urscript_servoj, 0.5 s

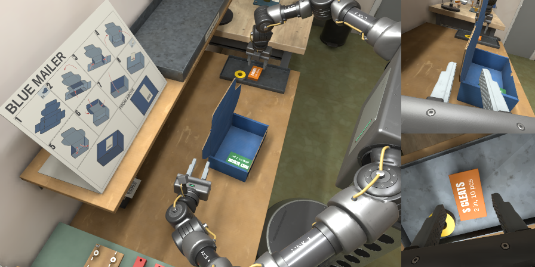R joints 90 35 -120 65 -67 3 26, 604 -442 74, 2 -17 -98, -99 -11 0, 67. L joints 62 63 -97 94 5 43 62, 528 251 189, 24 -96 -14, -97 -24 0, 35. Torso joints 766. Base. Camera 269 705 1073, 29 -52 -80, -87 -50 0
servoj([1.5630, 0.6154, -2.0864, 1.1324, -1.1659, 0.0483, 0.4503]) # right
rq_move(99) # right
servoj([1.0906, 1.1016, -1.6932, 1.6456, 0.0913, 0.7447, 1.0775]) # left
rq_move(173) # left
set_torso([0.766])
set_base([0.000, 0.000, 0.0000])

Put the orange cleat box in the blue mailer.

servoj([1.4670, 0.5826, -2.0922, 1.0360, -1.0886, 0.0429, 0.4161]) # right
set_base([0.000, 0.000, 0.0003])
